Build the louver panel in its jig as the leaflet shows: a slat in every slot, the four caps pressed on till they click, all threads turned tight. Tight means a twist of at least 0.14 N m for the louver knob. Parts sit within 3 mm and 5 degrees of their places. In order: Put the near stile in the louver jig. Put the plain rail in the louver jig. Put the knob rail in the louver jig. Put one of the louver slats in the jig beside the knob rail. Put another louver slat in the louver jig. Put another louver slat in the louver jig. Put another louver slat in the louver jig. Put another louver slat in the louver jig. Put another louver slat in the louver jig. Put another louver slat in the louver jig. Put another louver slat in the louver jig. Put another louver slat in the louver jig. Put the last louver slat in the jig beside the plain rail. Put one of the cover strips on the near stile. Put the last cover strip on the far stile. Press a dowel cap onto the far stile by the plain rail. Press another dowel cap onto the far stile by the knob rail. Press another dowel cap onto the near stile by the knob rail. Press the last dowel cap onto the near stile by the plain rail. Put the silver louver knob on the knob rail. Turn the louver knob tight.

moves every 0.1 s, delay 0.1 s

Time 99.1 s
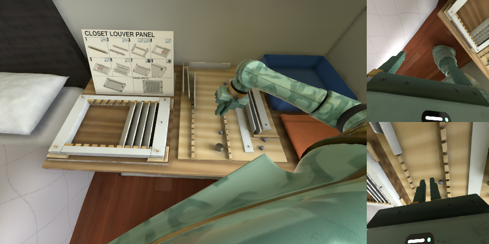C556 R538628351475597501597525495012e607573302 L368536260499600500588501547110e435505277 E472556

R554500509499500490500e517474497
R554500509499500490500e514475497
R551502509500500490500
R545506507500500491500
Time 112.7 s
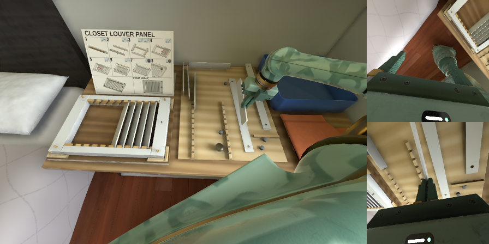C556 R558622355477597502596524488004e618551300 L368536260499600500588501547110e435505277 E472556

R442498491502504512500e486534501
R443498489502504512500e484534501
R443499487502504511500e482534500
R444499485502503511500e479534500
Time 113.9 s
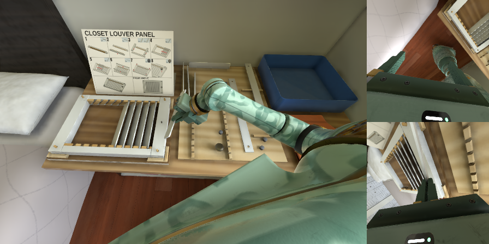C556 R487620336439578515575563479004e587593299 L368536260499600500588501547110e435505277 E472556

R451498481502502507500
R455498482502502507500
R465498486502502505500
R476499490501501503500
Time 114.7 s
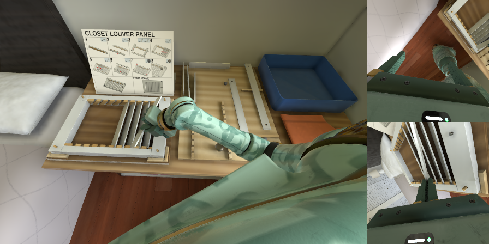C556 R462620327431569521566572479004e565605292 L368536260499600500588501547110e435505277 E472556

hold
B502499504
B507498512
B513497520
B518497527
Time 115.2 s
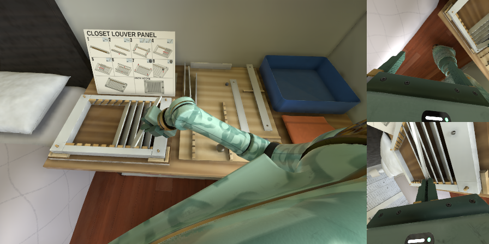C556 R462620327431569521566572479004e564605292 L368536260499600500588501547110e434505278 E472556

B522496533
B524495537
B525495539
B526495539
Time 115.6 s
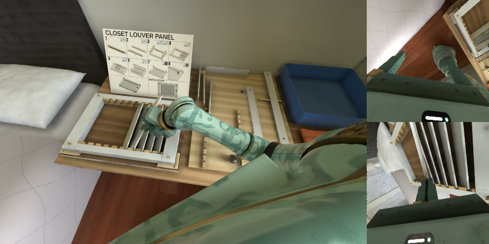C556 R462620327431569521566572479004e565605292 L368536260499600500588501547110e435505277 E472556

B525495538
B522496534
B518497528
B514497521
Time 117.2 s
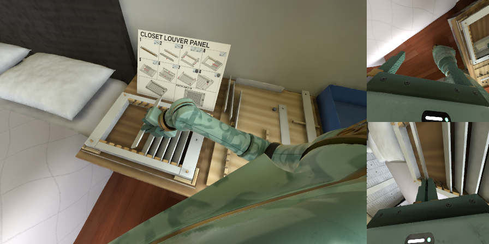C556 R462622327431569521566572479004e565605291 L368536260499600500588501547110e435505277 E472556

R503516500500501500500
R502512500
R502507500
hold
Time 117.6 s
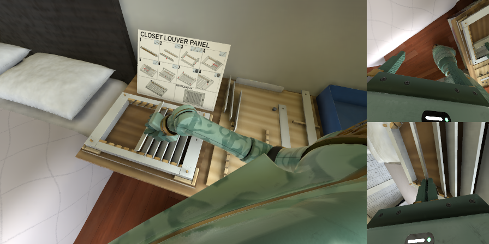C556 R463629327431570521566572478004e567606289 L368536260499600500588501547110e435505277 E472556

hold
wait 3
R499499500
hold
hold
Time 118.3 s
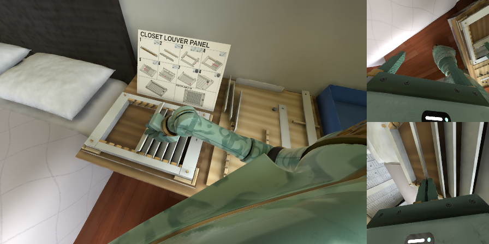C556 R463629327431569521566572478004e567606289 L368536260499600500588501547110e435505277 E472556

hold
R502504499501500501500
R505508498501500502500
R505510498501500503500
R503509499
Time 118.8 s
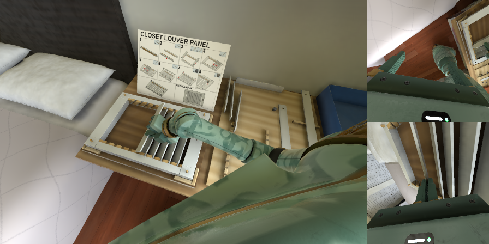C556 R464631327430568522565573478004e569606287 L368536260499600500588501547110e435505277 E472556

R498507500501500501500
R494507501
R492507502
R491508503
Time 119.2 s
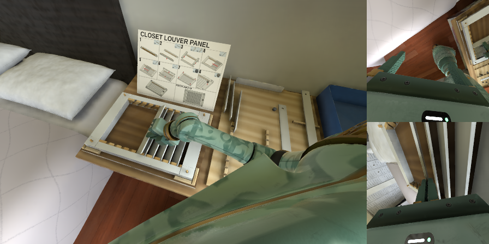C556 R463635327429567522563575479004e569606286 L368536260499600500588501547110e435505277 E472556

R491508503
R492507502500500500510
R495503501500500500508
hold
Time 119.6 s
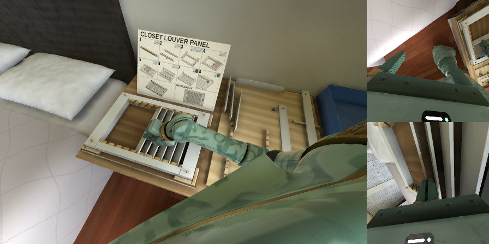C556 R459638328429567522563575479006e565607286 L368536260499600500588501547110e435505277 E472556

hold
R501500500
hold
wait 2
R506493498
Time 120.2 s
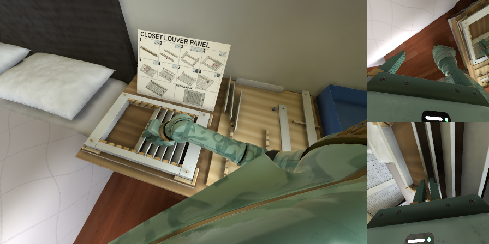C556 R459639329429567522563575479012e565607286 L368536260499600500588501547110e435505277 E472556

R512486496
R516475497500500499500
R519468501499500497500
R532476508498500493500
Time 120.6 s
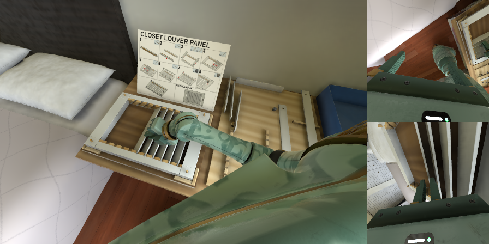C556 R463633327429567522564574479012e569606287 L368536260499600500588501547110e435505277 E472556

R545490514496500489503
R553499517495500488500
R554502517496500487500
R554502516496500487500
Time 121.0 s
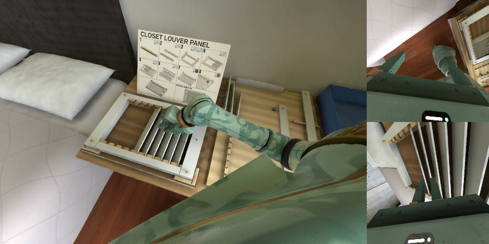C556 R481627333439577519573564476015e580600294 L368536260499600500588501547110e435505277 E472556

R554502517495500487500
R555502517495500486500
R555502517496500486500
R555501517496500487500
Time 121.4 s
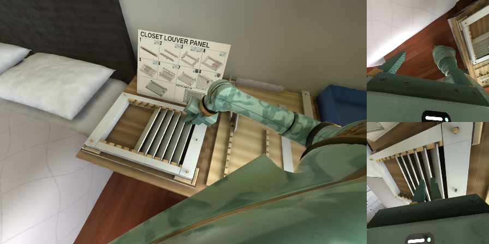C556 R504628340455588514584547472015e594588300 L368536260499600500588501547110e435505277 E472556

R555501517495500487500
R555501517495500487500
R555501517496500486500
R555500517496500486500
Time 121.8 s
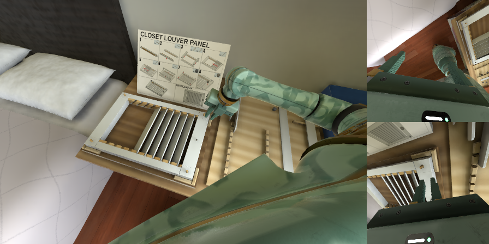C556 R528628347472596508591529470015e605574304 L368536260499600500588501547110e435505277 E472556

R554500516496500487500
R552503515496500488500e508484501
R547506513496500489500
R532510509498500492500
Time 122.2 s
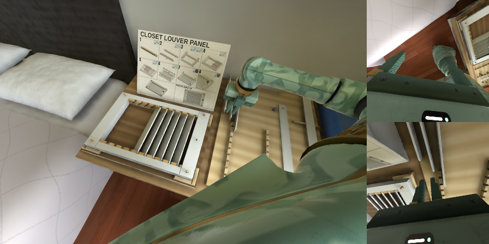C556 R551629354490600502595510469015e610564305 L368536260499600500588501547110e435505277 E472556

R516513505499500495500
R506509501
R501503500
hold
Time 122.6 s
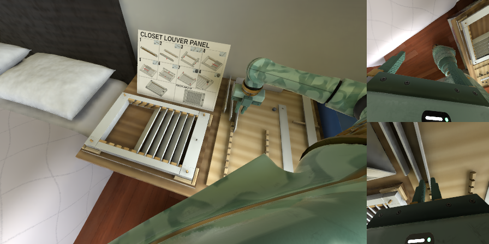C556 R560633357498600500595502469015e610565305 L368536260499600500588501547110e435505277 E472556

hold
R500504499
R501508499500501499500
R501512499
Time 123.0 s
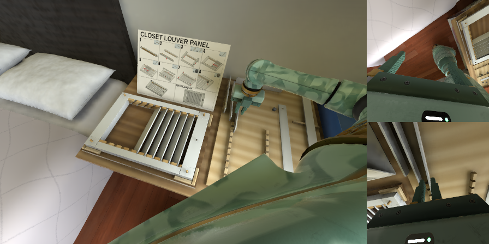C556 R560635357499600500595501469015e610565305 L368536260499600500588501547110e435505277 E472556

R500513499
R500512499
R500508500
R500504500
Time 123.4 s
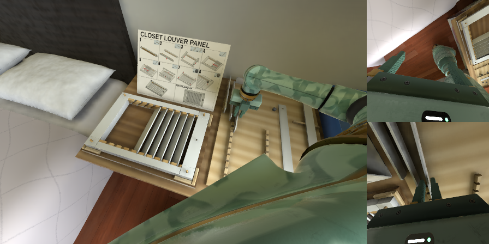C556 R560640357499600500595500468015e608568304 L368536260499600500588501547110e435505277 E472556

hold
hold
R500499499500500500485
hold
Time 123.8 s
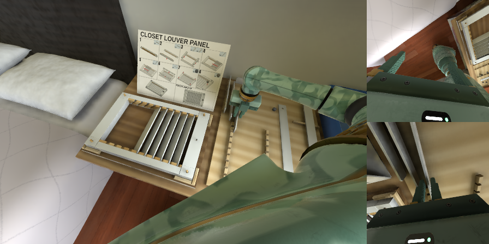C556 R560641357499600500595501468012e608569304 L368536260499600500588501547110e435505277 E472556

R500500500
hold
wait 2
R500492499
R500482499
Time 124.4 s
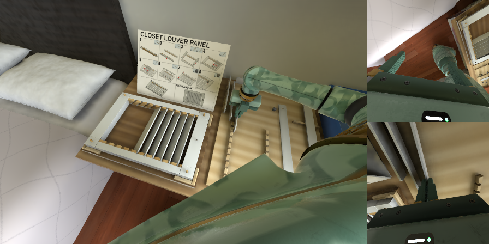C556 R560641357499600500595500468004e608569304 L368536260499600500588501547110e435505277 E472556

R500471500
R498465498500500501500
R487466489500500502500
R475472479501500504500
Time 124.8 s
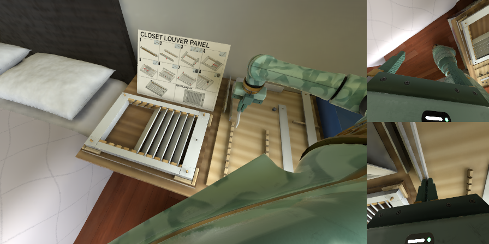C556 R559628356499600501595501468004e611562305 L368536260499600500588501547110e435505277 E472556

R467483471502500506500e503496498
R462494466502500507500e500507496
R459499465502499508500e496514497
R458499466502499508500e493519498
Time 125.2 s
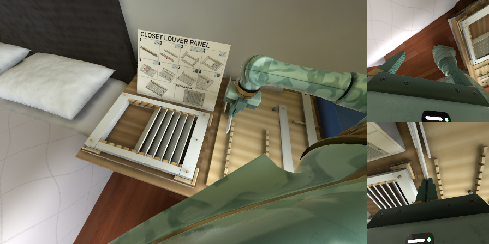C556 R545622343491599504594510468004e613559305 L368536260499600500588501547110e435505277 E472556

R457499466502500508500
R456498468502500508500
R455499470502500509500
R453499472502500509500
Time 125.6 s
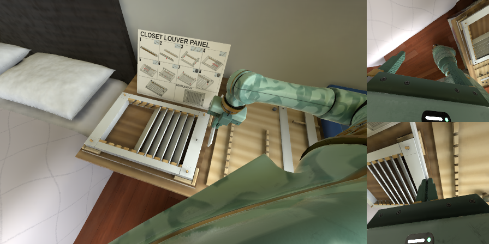C556 R526621329479598507593522469004e608569304 L368536260499600500588501547110e435505277 E472556

R452499474503500510500e471537495
R451499477503500511500e468537491
R449499481503500511500
R447499486504500511500
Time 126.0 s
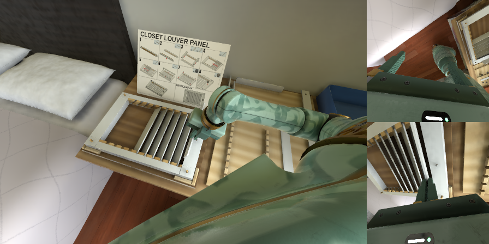C556 R505622318465593511588536470004e596585303 L368536260499600500588501547110e435505277 E472556

R446498492504500512500
R446498499504500513500
R447498507504500513500
R448497515504500513500
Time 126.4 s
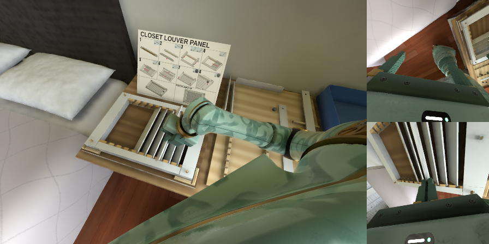C556 R481621316450585515581552473004e579597299 L368536260499600500588501547110e435505277 E472556

R452498523505500513500
R457501527505500512500
R465509525504500511500
R475518521503500508500
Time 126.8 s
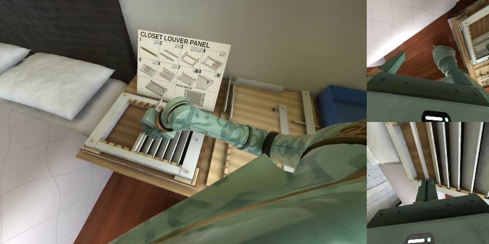C556 R460621325436574520570567476004e565602299 L368536260499600500588501547110e435505277 E472556

R487521512502500505500
R496519505
R501512502
hold
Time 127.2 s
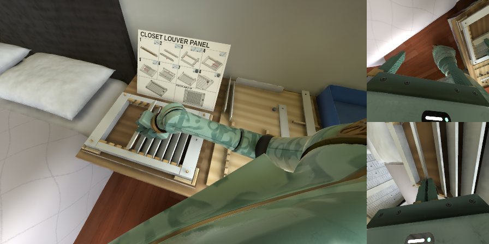C556 R455629330431570521566572477004e561603297 L368536260499600500588501547110e435505277 E472556

hold
hold
R503504499501500501500
R506508498502500502500
R506510498501500502500
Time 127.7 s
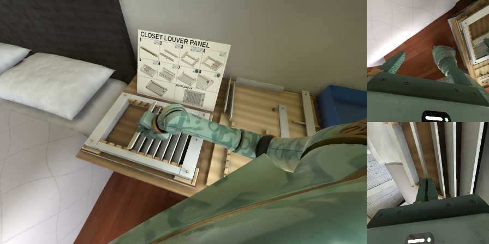C556 R455630330431569522566572478004e562603296 L368536260499600500588501547110e435505277 E472556

R503509499501500502500
R499508500
R496506501
R493507502
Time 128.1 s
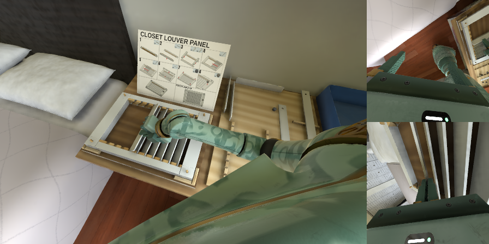C556 R456634329429567523563575479004e565604294 L368536260499600500588501547110e435505277 E472556

R490509503
R490509503
R493507502500500499510
R497504501500500500508
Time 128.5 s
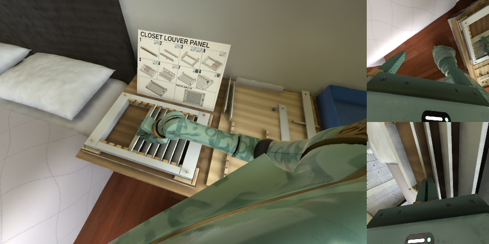C556 R452638331429567523563575479004e561605294 L368536260499600500588501547110e435505277 E472556

R499500501500500500500
R500499500
hold
hold
